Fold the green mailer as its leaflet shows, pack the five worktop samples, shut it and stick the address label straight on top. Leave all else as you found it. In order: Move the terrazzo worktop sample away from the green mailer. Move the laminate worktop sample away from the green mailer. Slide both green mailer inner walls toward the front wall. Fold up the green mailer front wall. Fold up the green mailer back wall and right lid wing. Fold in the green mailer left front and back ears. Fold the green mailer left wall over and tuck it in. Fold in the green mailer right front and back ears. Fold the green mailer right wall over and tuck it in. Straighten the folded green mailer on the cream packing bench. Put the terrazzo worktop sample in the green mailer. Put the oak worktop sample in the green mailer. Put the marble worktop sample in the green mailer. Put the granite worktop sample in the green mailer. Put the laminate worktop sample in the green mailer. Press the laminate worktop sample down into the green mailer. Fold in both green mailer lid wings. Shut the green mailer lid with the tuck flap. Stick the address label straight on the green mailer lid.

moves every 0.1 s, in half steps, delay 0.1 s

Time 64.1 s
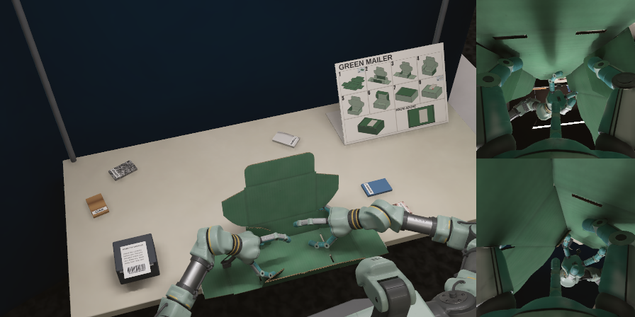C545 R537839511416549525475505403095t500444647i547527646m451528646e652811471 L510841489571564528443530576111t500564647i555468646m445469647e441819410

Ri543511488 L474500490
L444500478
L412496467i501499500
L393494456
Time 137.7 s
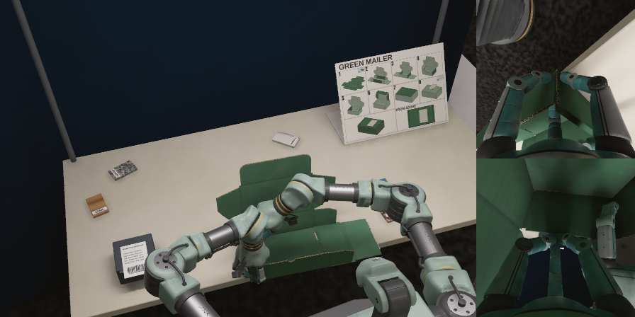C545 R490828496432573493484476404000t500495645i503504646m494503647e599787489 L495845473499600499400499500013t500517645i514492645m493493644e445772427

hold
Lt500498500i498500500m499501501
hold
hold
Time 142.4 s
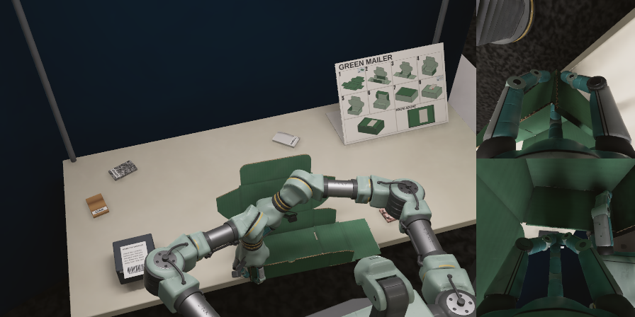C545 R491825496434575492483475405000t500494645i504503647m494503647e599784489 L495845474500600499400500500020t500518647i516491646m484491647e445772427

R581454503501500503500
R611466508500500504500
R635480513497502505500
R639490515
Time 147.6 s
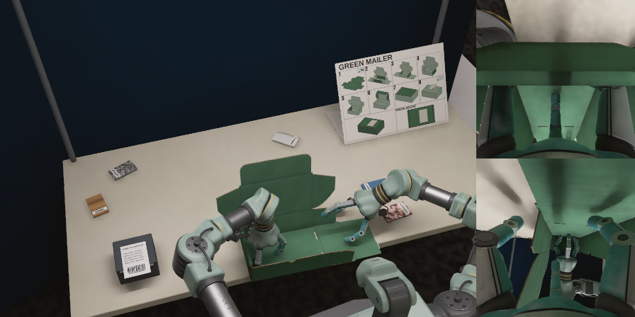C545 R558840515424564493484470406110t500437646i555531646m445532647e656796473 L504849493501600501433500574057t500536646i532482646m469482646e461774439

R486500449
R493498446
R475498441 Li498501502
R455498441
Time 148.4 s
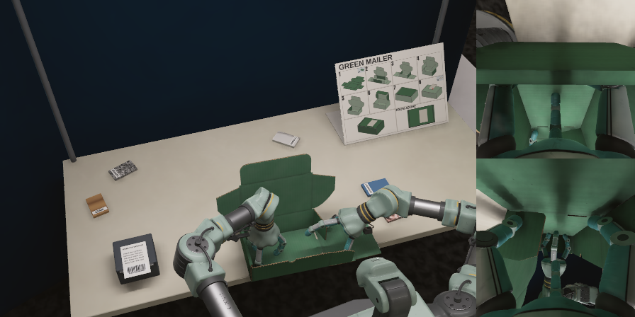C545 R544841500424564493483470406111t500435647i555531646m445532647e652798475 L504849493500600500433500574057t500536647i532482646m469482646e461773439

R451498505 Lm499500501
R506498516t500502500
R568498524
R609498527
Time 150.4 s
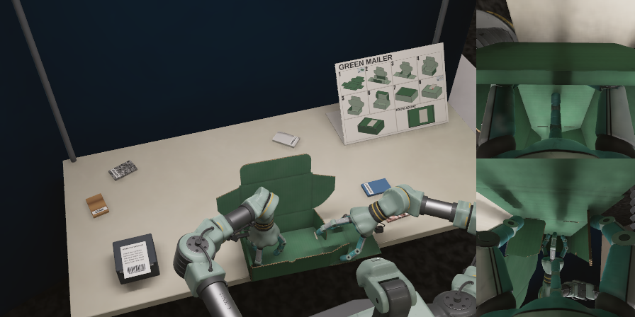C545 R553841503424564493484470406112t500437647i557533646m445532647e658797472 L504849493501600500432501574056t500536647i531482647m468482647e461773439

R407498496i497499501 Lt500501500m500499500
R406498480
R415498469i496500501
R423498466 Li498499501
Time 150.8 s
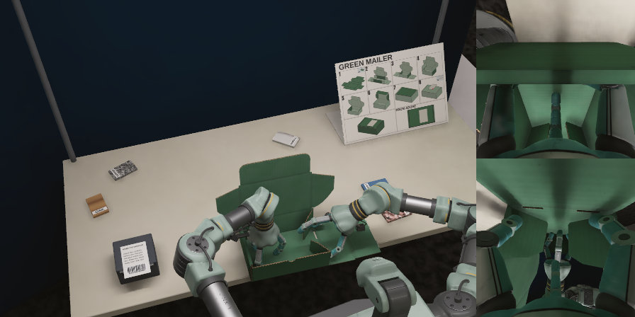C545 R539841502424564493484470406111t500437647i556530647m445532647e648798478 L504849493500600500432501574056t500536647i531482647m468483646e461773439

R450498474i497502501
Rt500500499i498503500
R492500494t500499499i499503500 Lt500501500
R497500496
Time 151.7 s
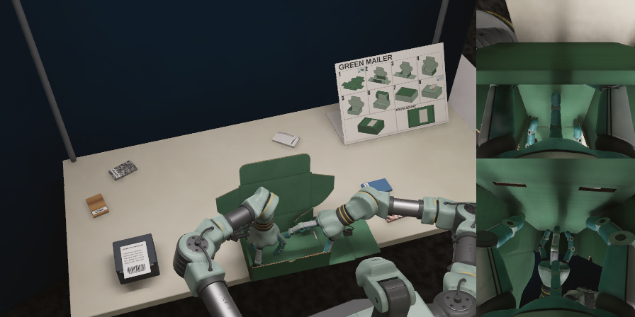C545 R532841499424564493484471406109t500437646i553530647m445532647e643799480 L504849493500600500432501574056t500536646i531482646m468482646e461773439

Rt500499501i503505499
R513500500i504505499
R541500506 Lm500497501
R576498516t500499500i505505499
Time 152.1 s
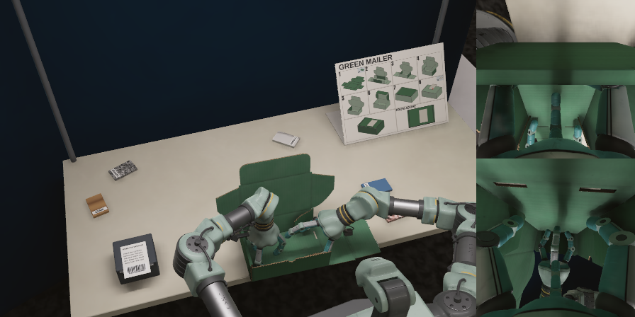C545 R536841499424564493484470406110t500437647i553532647m445532647e645799479 L504849493501600500432501574057t500536646i531482646m468482647e461773439

R609496523 Li499499501
R624488523i504503499
R630480515i502500500 Lm501497501
R624468505507496499500i499497500
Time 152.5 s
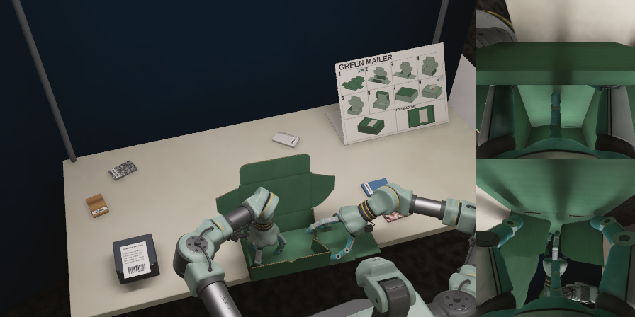C545 R554839503423564493483470406114t500436647i557535646m445532647e660796471 L504849493501600500432501574057t500536646i532482646m469482646e461773439

R615462495517492497500
R594468489534484494500t500501500i498497500 Lm500497501
R567480485549476490500 Li498499502
R542492487561468487500 Lt500500501
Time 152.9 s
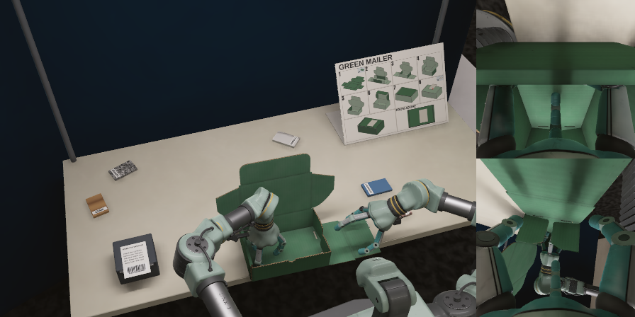C545 R573834502426568500493492401111t500436647i556532646m445532647e672791461 L504849493501600500432501574057t500537646i532482646m469482647e461774439

R529500490567464485500
R525502490569464482500
R525504490569462482500
R525502490568462479500
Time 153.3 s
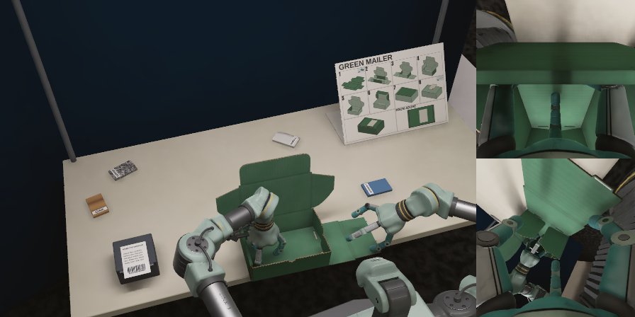C545 R577835500432572511512527404111t500437647i556532646m445532647e677788457 L504849493500600500432500574057t500536647i532482647m469482647e461773439

R525504490567462476500 Li498499501
R523504489566462474500 Lt500500499
R525504490564460473500
R526504488561460469500 Lm499497500
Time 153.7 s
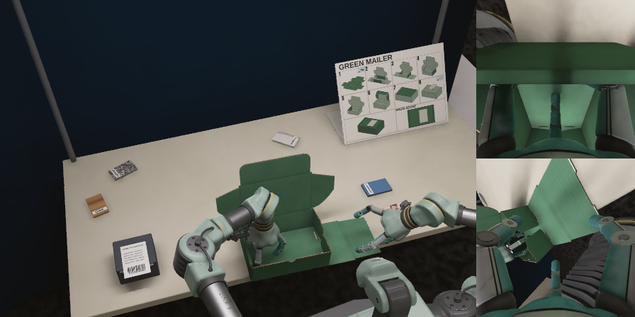C545 R582836499438574525539557428111t500437647i556532646m445532647e680786452 L504849493501600500432500574056t500536646i532482647m469482647e461773439

R526504488560460467500
R523504489561462465500
R525504490559462464500
R522504491555464464500
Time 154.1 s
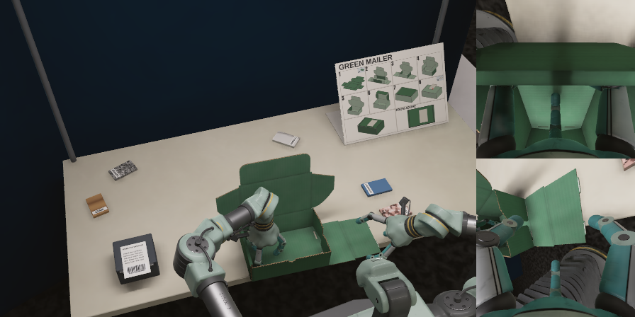C545 R587837498446575539565566463111t500437647i556532646m445532647e683785449 L504849493501600500432501574057t500536646i531482646m468482646e461774439

R520502492547468467500 Lm500498501
R514502493534476474500
R509500495520486485500
hold
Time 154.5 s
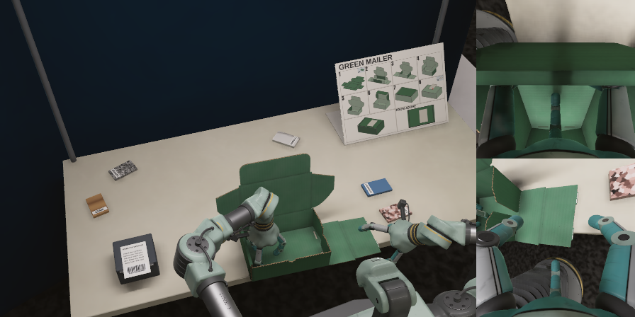C545 R590838497451573548579560489111t500437647i556532646m445532647e684785447 L504849493501600500432501574057t500536646i531482646m468482646e461774439

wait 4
R498500499
hold
hold
Li499499502
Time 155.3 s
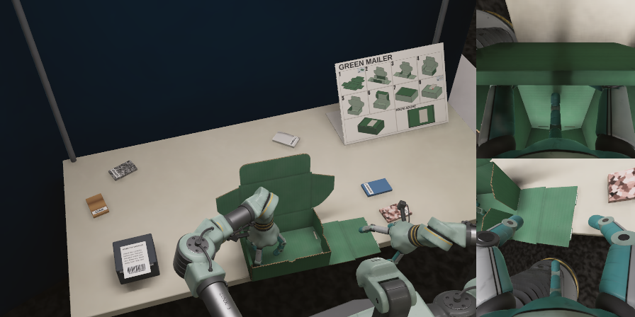C545 R590838497451573548580560490111t500437647i556532646m445532647e684785447 L504849493501600500432501574056t500536646i531482646m469482646e461774439

R498498499
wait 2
R497526501t500507500i492496501m507496500 Lm500498501
R496550505t500511500i488494501m510494500e489512515
R490558522i489494500m510494500
R487542541499502502500t500507500i492495500m504498500
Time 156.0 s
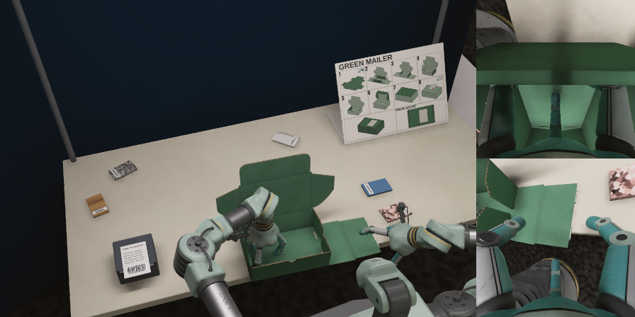C545 R589845498451573548580560490092t500446647i546527647m453527647e683787449 L504849493501600500432501574056t500536646i531482647m469482647e461774439

R492504545494510508500t500504500i496498500m504498500
R500470538490518515500t500504500m503498500
R504452524486526520500t500497500i494497500m506496500
R507452514483528523500t500508499i481489496m519489497
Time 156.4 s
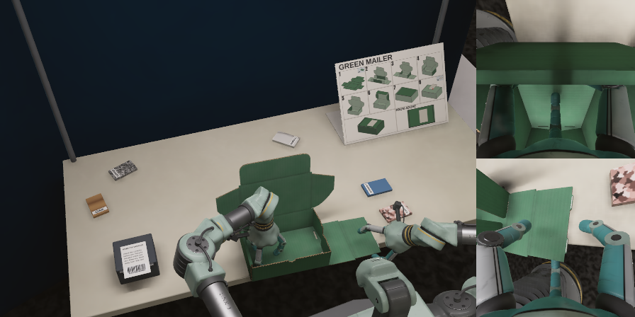C545 R589844505450572549575564483084t500450647i543525647m456525647e682787450 L504849493501600499432501574056t500536646i532482647m469482647e461774439

R501452507476534526500t500517497i472484492m528484493
R498448504469540532500t500502500i505503500m497501500
R488444501462546537500m486507502
R479444501456548541500m478512503 Lm499498501
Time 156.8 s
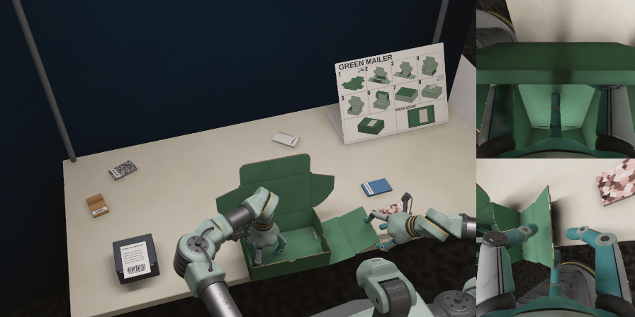C545 R589836506449571549558570458057t500458646i528516645m471518645e683785449 L504849493501600500432501574056t500536646i532482647m469482647e461774439

R467448500449548542500m485508501
R454456498444546544500m490504500
R441466499440544542500
R430474498438542542500m498498500
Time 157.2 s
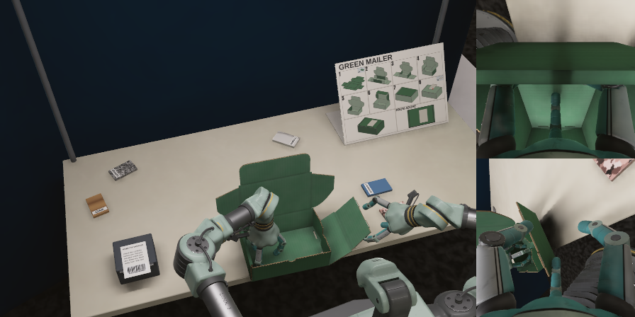C545 R584828506444571542524563426086t500452647i542524646m451530647e680785453 L504849493501600500432501574056t500536646i531482647m469482647e461774439

R419484497434540537500m501497500e448510559
R412492494432536532500m503496500 Li499498501
R408498494430532522500m504496499 L499518497502500501500
R406506493432528512500m504497499
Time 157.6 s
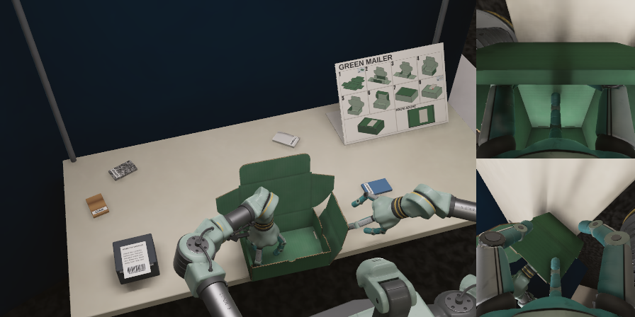C545 R568826505436572526490526404083t500451647i542524646m454526647e670787464 L504849493501600500432501574056t500536646i531482647m469482647e461774439

R412512494439522502500m503498500
R418518495448518493500
R429520495456514486500
R437524497465510481500
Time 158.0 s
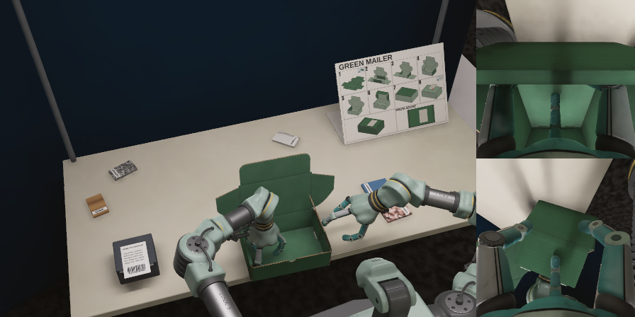C545 R555828504438578510480496402080t500451647i542524646m460524646e655790475 L504849493501600500432501574056t500536646i532482646m469482647e461774439

R449534496475506473500
R462544495484504468500 Lm498498501
R479552497491502472500m497501501
R494552499497500479500m497501501
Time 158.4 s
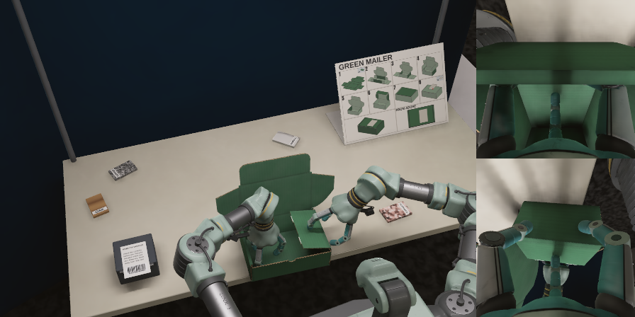C545 R548834503450587499474484405081t500451647i542524646m458523646e642789482 L504849493501600500432501574057t500536646i532482646m469481647e461774439

R502538501
R503522499
Rm502500500
Rm503499500
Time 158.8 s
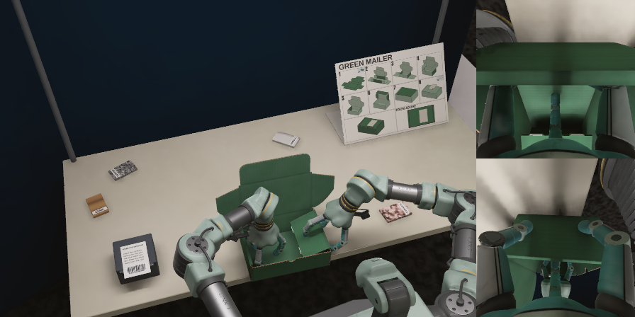C545 R548840503455589498473485405083t500451647i542524646m454525647e640790483 L504849493501600500432501574057t500536646i532482646m469482646e461774439

Rm504499500 Li499498502m498499501
Rm504499500
Rm505499500
hold
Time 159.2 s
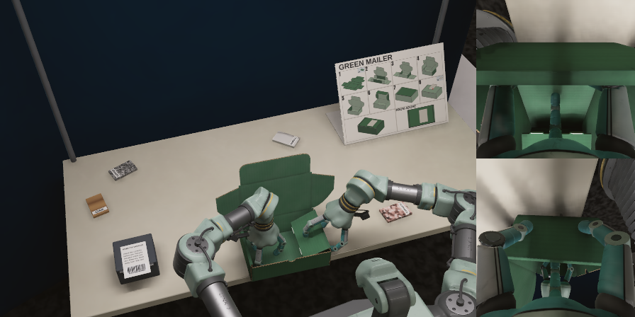C545 R548840503456590498473485405083t500451647i542524646m455525646e640790483 L504849493501600500432501574057t500536646i531482646m469482646e461774439

R499504502508500493500t500505500i496497500m501501500
R498506504519504483500
R496508505528506473500t500505499i496497500
R495510506534508470500t500505500i496498500 Li499498502
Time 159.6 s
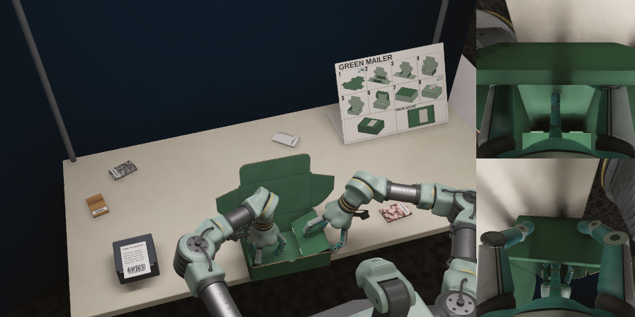C545 R548840504460592504471492405078t500455647i539522646m455526646e638788484 L504849493500600500432501574056t500536646i531482646m469482646e461774439

R494508508536508471500t500505500i496498500m501500501
R493508510537508469500t500505500i496498500
R493508510537508469500t500505500i496498500m500499500
R493510510537508469500t500505500i496498500m500499500
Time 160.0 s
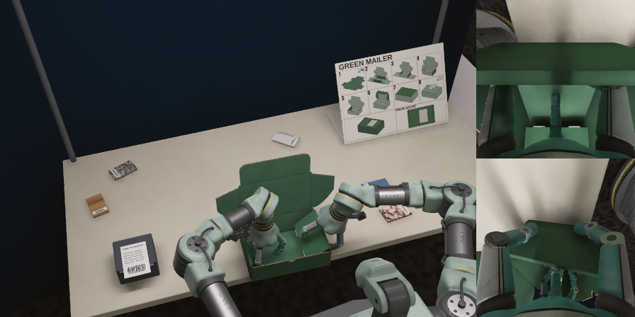C545 R547842506480594527468520408072t500462647i535520647m454528647e629782487 L504849493500600499432501574056t500536646i531482647m468482646e461774439

R494508508532506475500t500505500i496498500
R497506507524504487500t500505500i496498500
R497504505518502495500t500505500i496498500
R499504506515502501500t500505500i496497500
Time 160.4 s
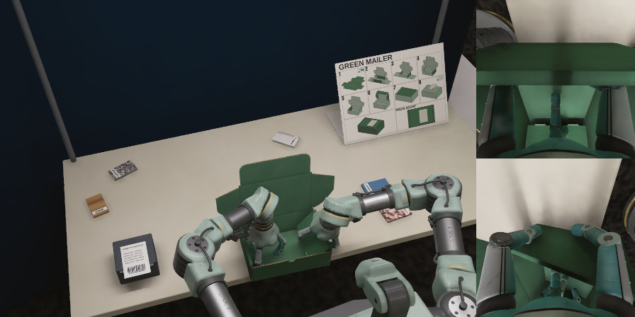C545 R547844508490590542468537413066t500467647i531518647m453527646e621779489 L503849493501600499432501574057t500536646i531482647m468482647e461773439

R499504506514500502500t500505500i496497500 Li500498502
R499504506514500502500t500505500i496498500 Lm499499501
R499504506513500502500t500505500i496498500e497500501
R499506506511500501500t500505500i496498500
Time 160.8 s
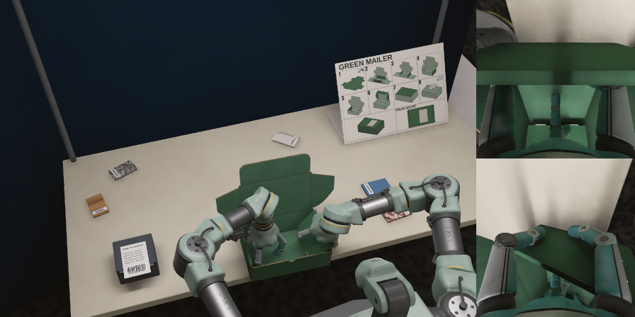C545 R546844509489586549467544416058t500474647i526515646m453527646e621780489 L504849493500600499432501574056t500536646i531482647m468482647e461773439

R498506504510500502500t500505500i496498500m501500500 Li500498502
R499506502510500502500t500505500i496498500
R499506502510500502500t500505500i496498500 Li501498502
R496506503510500502500t500506500i496498500
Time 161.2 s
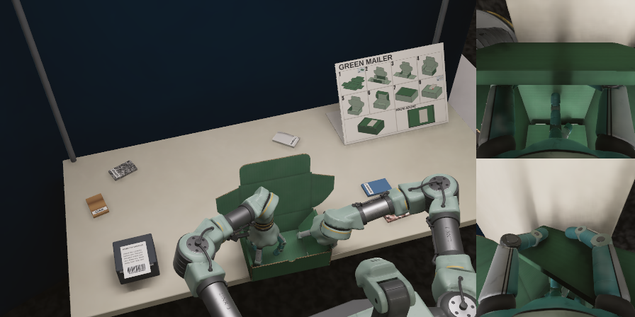C545 R546845510488583555466549419052t500479647i521512647m452528646e621780489 L504849493500600499432501574056t500536646i531482647m468482647e461773439

R497506501508500502500t500506499i496497500
R498504499504500500500t500506499i496497500m501499500
Rt500502499i496497500 Lm499499501
R496502498i495498500
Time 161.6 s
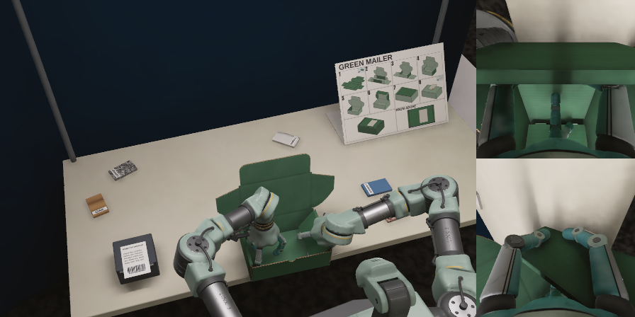C545 R547846511487580558466551421047t500482647i518510647m452528646e621781489 L504849493500600499432501574056t500536646i531482647m469482647e461773439

Ri495498500
Ri494498500
Ri494497499
Ri493497499
Ri492497499
Li501498501m498499501
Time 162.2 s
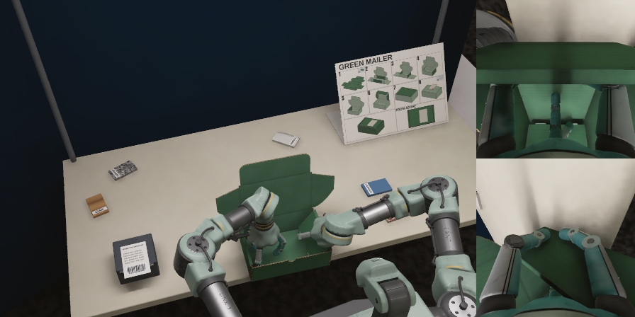C545 R547846511487581558466551421044t500481647i514506648m452528646e621781489 L504849493500600499432501574056t500536646i532482647m469482647e461773439

R496500500i491497498
Ri490497498
R496500500t500505498i489496495m507496501
Rt500516493i477490485m522488498
Rt500524486i467484473m536480491 Li500498502
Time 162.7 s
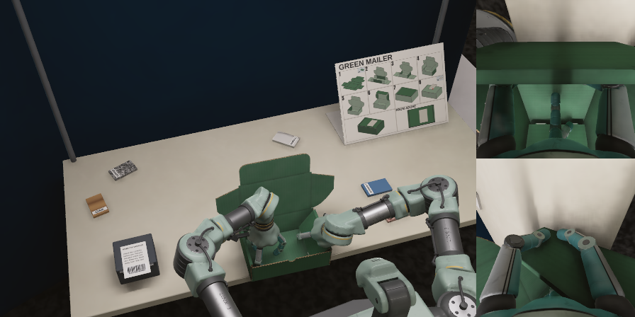C545 R547846511487581558466551421039t500483646i511503649m453526646e621781489 L504849493501600500432501574056t500536646i532482646m469482646e461774439

Rt500524484i466485470m536479488
Rt500521487i469487474m526485490 Lt500500501
Rt500522488i468484473m519489492
Lm497498502
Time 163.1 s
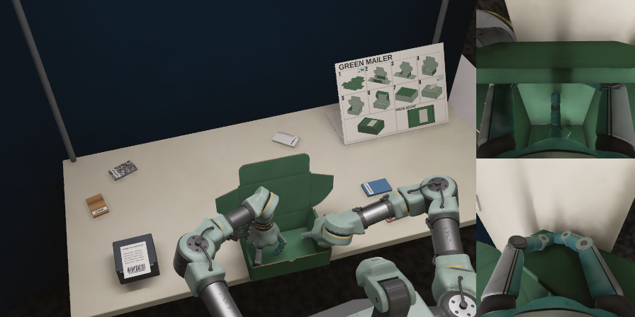C545 R547847511488581558466551421012t500491643i505500644m475514643e621781489 L504849493501600500432501574056t500536646i532482646m469482646e461773439

Rt500523487i467484472m518490492 Li499498502m496498502
R491496496t500524485i465482470m518490491
Rt500525485m517490491 Lt500501500
Rt500525484
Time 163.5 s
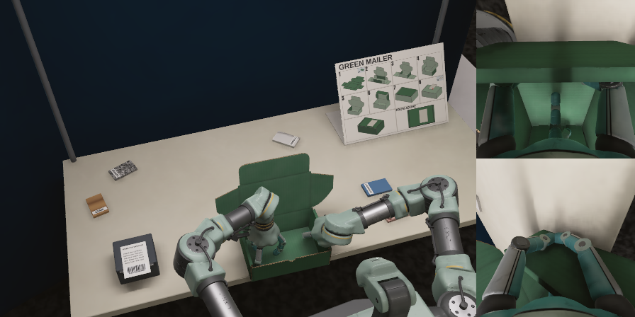C545 R547846511489581558465551421007t500492644i504500646m480511642e620781489 L504849493500600500432500574056t500536647i532482647m469482647e461773439

Rt500526484i465481468m516491491 Lm496498501
Rt500527483 Li499497502
hold
Rt500528482i464480467m513492492 Lm496497501
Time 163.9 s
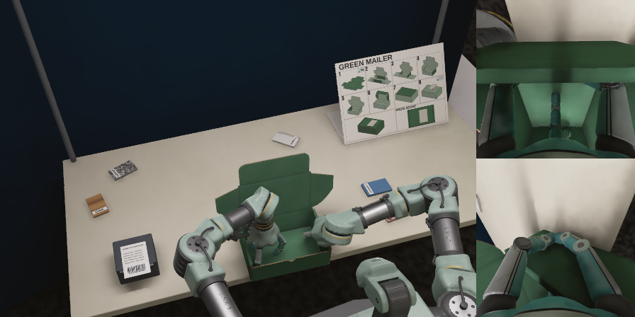C545 R547846511489581558465551422003t500493646i504502647m485509641e620781489 L504849493500600500432501574056t500536647i532482647m469483647e461773439

L500518496
Li499497501m495497501
Rt500528481
Ri464480465
Rm513492492
Rt500529481
R488502497t500515492i480488486m507496497e493494501
R488504497503496504500t500499500i500499500m500499500e490486502 Lt500500499m495496501
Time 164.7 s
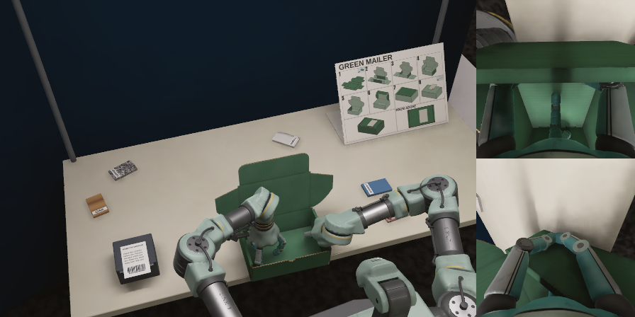C545 R547846511489581558465552422002t500494647i504502648m485509641e620780489 L504849493500600500432500574056t500536647i532482646m469482646e461773439

R488508497505496503500t500498499i501501500m499501500e486476502
R490510498505496503500t500499499m498501500e486474502
R492512498505498503500i499502499e479474501 Lt500500501
R494512499505498503500e479468501 Lt500500501m496496502
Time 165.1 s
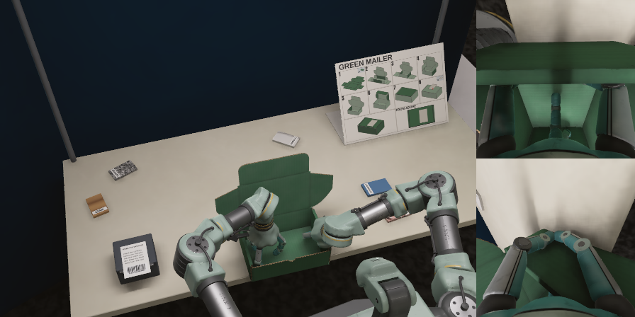C545 R547847511488579560465553423008t500490647i507501648m484510641e618775489 L503849493500600500432500573057t500536646i531482646m468482646e461773439

R494516499507498503500t500502499m502499499e473468501
R494518499508496502500t500503499i497503500m504498500e467466500
R494520499510496502500m505497499e465468499
R493522501510496502500t500504499i496504500m506497500e459466498
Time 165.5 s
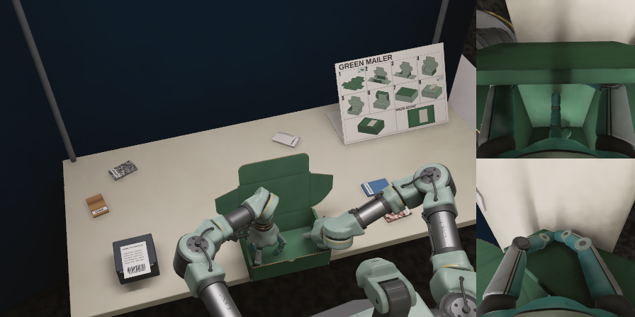C545 R547847511488578561464554424008t500489647i508501648m485509641e613767489 L503849493500600500432500573057t500536647i531482646m468482646e461774439

R495524502m505497499e463476498 Li500498502
Rt500505498i495505499m505497499e471492500 Lm496495502
Rm505497498
Rt500506498i494506499m506497498
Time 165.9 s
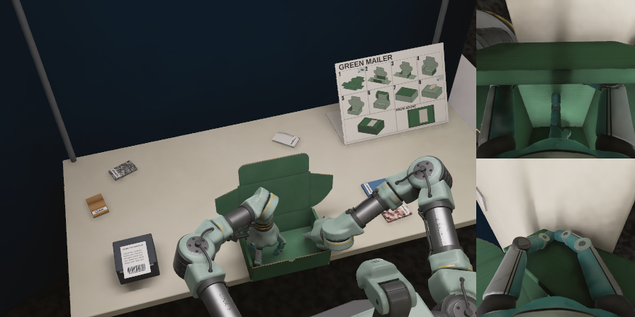C545 R547847511488578561464554424006t500489647i508501648m487508642e610761488 L503849493500600500432500573056t500536647i531482646m468482647e461774439

R495522502510494502500i494506499m506496497
Rt500507497i493506499m507496497
Ri493507499
Rt500505496i495508498m506497496
Ri495509498
Lm496494501
Rt500505497i494510499 Li501497502
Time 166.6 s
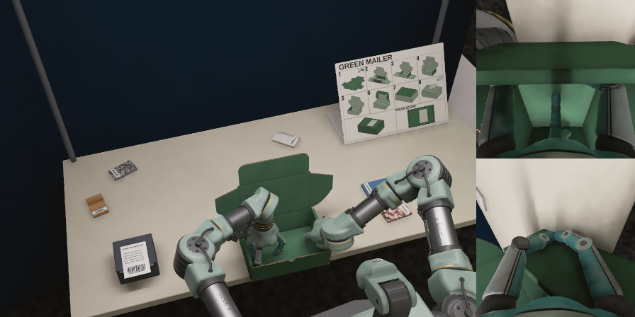C545 R547847511488578561464554424007t500489646i508502647m488508641e609761488 L503849493500600500432500573057t500536647i531482647m468482647e461774439

R496522500m506497496
Ri494511499
Rt500505498
Ri494512500
Lm497496502
Ri493512500m507496496
hold
Ri493513500 Lm497496501
hold
R496518500508496502500t500493499i504520499m498502500
R496508500504496502500t500484499i517528497m485509503 Lm498497501
R496498500499496502500t500475498i527533494m472516504
